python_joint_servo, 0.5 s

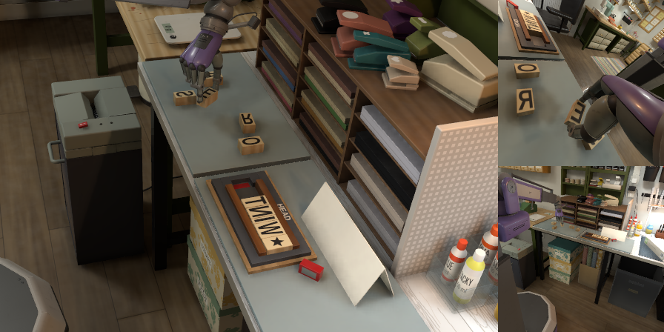R joints 0 76 246 -23 -106 154, 675 -90 824, 6 -12 -99, -88 -47 1, 24, tips 15 15 122, 15 76 123, 7 33 79, -8 29 72, -17 31 63. Torso joints 698. Base. Camera 75 -1214 1613, 43 66 -61, 87 -49 8
arm.servo_j([0.003, 1.324, 0.246, -0.404, -1.852, 2.686])
arm.gripper.move(0.024)
arm.move_thumb(0.015, 0.015, 0.122)
arm.move_index(0.015, 0.076, 0.123)
arm.move_middle(0.007, 0.033, 0.079)
arm.move_ring(-0.008, 0.029, 0.072)
arm.move_little(-0.017, 0.031, 0.063)
torso.move(0.698)
base.move(0.000, 0.000, 0.000)

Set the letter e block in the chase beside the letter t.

arm.servo_j([0.034, 1.316, 0.203, -0.588, -1.672, 2.330])
arm.gripper.move(0.009)
arm.move_thumb(0.015, 0.023, 0.121)
arm.move_index(0.016, 0.068, 0.122)
arm.move_middle(0.007, 0.033, 0.076)
arm.move_ring(-0.008, 0.029, 0.068)
arm.move_little(-0.016, 0.031, 0.062)
